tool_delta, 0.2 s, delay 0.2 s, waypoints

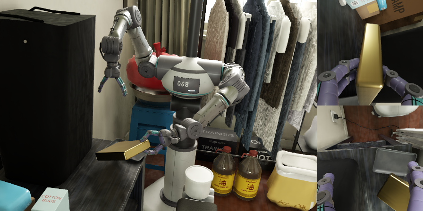R -150 381 1000, 0 100 0, 98 0 -19, 83, tips 0 -50 96, 8 49 97, -8 49 97. L -19 477 788, -90 20 -40, -32 -91 27, 21, tips 0 16 95, 8 -17 97, -8 -17 97. Camera 581, 2 39 92, 100 -6 0

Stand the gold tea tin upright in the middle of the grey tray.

R500500500 L499526497498478527486t500468478i500529484m500530484
